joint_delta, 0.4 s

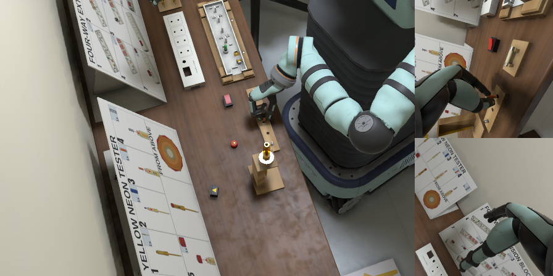R joints 122 74 -87 109 -119 89 -143, 518 -181 1167, 0 0 -100, 100 0 0, 81, tips 13 -10 103, 18 89 104, 3 90 105. L joints 76 33 -89 116 61 -114 108, 440 50 834, 20 41 -89, -90 44 0, 0, tips 13 -30 104, 14 -47 105, 5 -37 60. Torso joints 233. Base. Camera 922 689 2380, -19 -39 -90, -82 56 -7

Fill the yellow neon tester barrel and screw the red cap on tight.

R501500500500500501499500 L560546542554596469501500t500499500i500501500m500500500 B500500500
